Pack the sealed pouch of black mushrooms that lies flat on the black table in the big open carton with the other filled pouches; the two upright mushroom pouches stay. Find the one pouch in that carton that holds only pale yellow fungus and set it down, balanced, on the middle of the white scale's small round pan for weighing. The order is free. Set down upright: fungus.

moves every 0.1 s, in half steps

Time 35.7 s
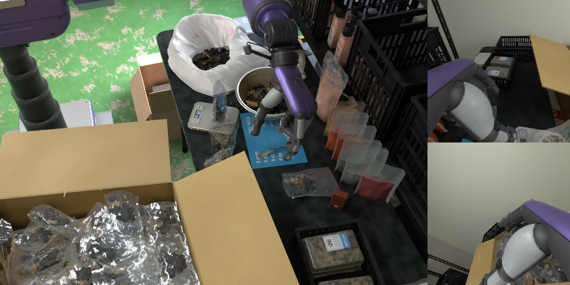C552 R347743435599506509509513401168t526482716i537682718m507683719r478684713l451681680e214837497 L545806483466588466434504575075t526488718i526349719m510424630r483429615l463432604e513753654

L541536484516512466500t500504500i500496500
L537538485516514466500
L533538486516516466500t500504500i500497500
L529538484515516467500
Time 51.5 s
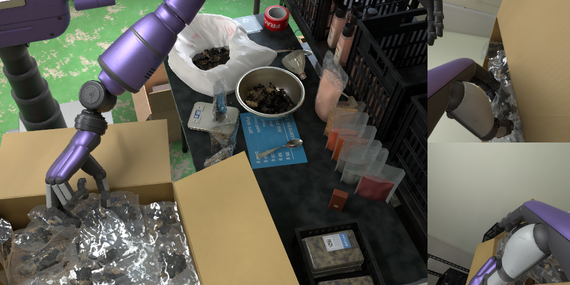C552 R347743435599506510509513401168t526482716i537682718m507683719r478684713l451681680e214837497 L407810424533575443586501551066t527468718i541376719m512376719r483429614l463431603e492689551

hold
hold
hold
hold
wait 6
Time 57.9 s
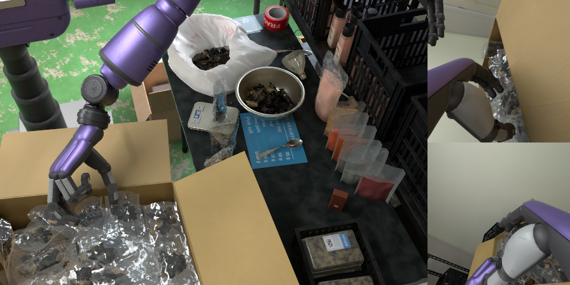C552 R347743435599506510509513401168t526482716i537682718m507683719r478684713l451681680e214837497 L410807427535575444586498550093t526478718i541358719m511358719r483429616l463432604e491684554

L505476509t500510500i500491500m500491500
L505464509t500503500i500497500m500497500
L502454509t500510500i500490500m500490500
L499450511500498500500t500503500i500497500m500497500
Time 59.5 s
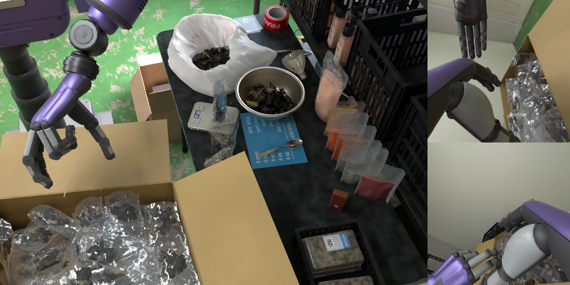C552 R347743435599506510509513401168t526482716i537682718m507683719r478684713l451681680e214837497 L406767436532575442586502551150t526506718i542330720m511330720r483429616l463432604e480652578

hold
hold
hold
hold
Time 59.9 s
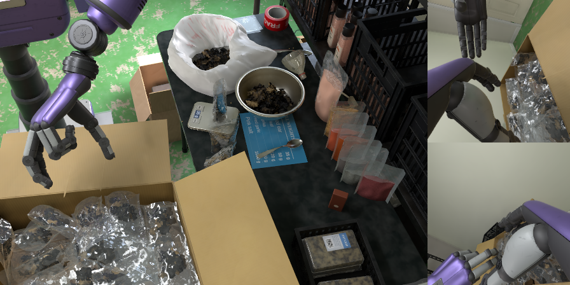C552 R347743435599506510509513401168t526482716i537682718m507683719r478684713l451681680e214837497 L406767436532575442586502551150t526506718i542330720m511330720r483429616l463432604e480652578

hold
hold
hold
hold
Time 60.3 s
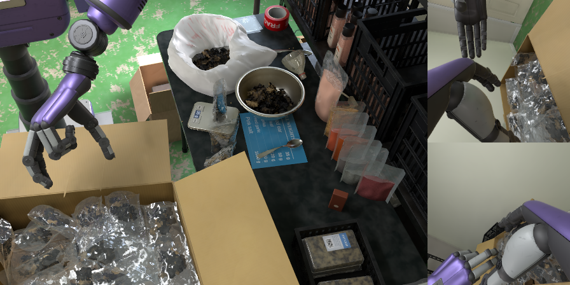C552 R347743435599506510509513401168t526482716i537682718m507683719r478684713l451681680e214837497 L406767436532575442586502551150t526506718i542330720m511330720r483429616l463432604e480652578

done
